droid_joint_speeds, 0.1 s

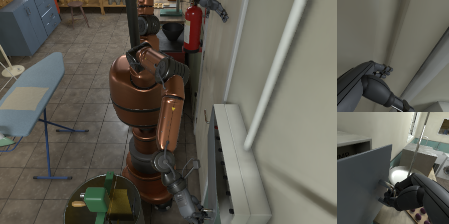R joints 52 51 -49 70 -69 -41 133, 275 -815 1339, 65 0 -76, 0 -100 0, 0, tips 13 34 104, 18 42 106, 3 48 105, -11 43 102. L joints -38 -5 5 127 -59 17 130, 373 -73 1671, 18 -85 -49, -93 -30 19, 81, tips 13 10 103, 18 -89 104, 3 -89 105, -11 -90 102. Torso joints 537. Camera 170 -1133 2089, -1 72 -69, 100 1 0

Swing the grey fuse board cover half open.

[-0.02, -0.31, -0.04, 0.77, 0.50, 0.04, -0.56, 1.00, 0.002, 0.017, -0.007, 0.000, 0.000, 0.000, 0.000, 0.000, 0.000, 0.000, 0.000, 0.000, 0.00, 0.01, 0.00, -0.01, 0.00, 0.00, 0.00, 0.00, 0.000, 0.000, 0.000, 0.000, 0.000, 0.000, 0.000, 0.000, 0.000, 0.000, 0.000, 0.000, 0.000]
